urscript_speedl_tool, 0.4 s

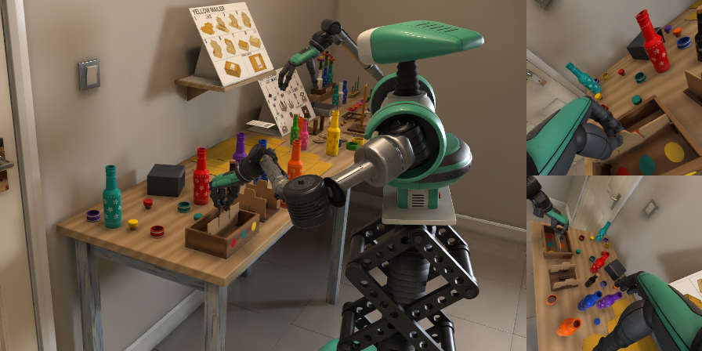R 146 434 1956, 1 100 0, -96 1 -29, 96, tips 15 -12 123, 21 106 124, 4 106 125, -13 107 122, -28 104 102. L -80 711 1560, -9 99 7, 90 11 -41, 0, tips 15 -40 124, 24 -51 126, 6 -51 125, -10 -43 56, -22 -42 51. Base. Camera 822, 2 36 93, 100 -5 0

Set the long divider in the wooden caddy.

speedl(in_tool([0.000, 0.000, 0.000, 0.00, 0.00, 0.00]), a=5) # right
rq_move(0) # right
set_thumb([0.000, 0.000, 0.000]) # right
set_index([0.000, 0.000, 0.000]) # right
set_middle([0.000, 0.000, 0.000]) # right
set_ring([0.000, 0.000, 0.000]) # right
set_little([0.000, 0.000, 0.000]) # right
speedl(in_tool([-0.001, 0.002, 0.022, 0.00, 0.00, 0.00]), a=5) # left
rq_move(255) # left
set_thumb([0.000, 0.000, 0.000]) # left
set_index([0.000, 0.000, 0.000]) # left
set_middle([0.000, 0.000, 0.000]) # left
set_ring([0.000, 0.000, 0.000]) # left
set_little([0.000, 0.000, 0.000]) # left
set_base([0.000, 0.000, 0.000])
